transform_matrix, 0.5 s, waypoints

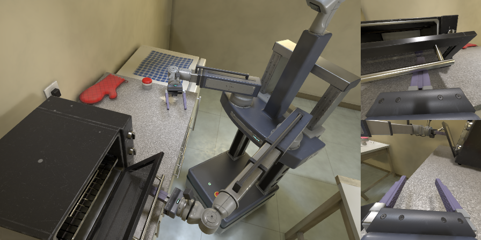R 466 -235 980, 38 88 -29, 92 -40 0, 80. L 821 131 1051, 54 -84 1, -84 -54 0, 0. Camera 965 469 1722, -44 -57 -69, -85 52 11
right matrix: 0.120 0.916 0.383 0.466 0.268 -0.401 0.876 -0.235 0.956 -0.002 -0.294 0.980; gripper: 0.080
left matrix: 0.000 -0.841 0.541 0.821 0.007 -0.541 -0.841 0.131 1.000 0.004 0.005 1.051; gripper: 0.000

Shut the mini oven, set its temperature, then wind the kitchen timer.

right matrix: 0.120 0.916 0.384 0.466 0.268 -0.402 0.875 -0.235 0.956 -0.002 -0.294 0.980
left matrix: -0.092 -0.842 0.532 0.873 0.152 -0.540 -0.828 0.080 0.984 0.005 0.178 1.091
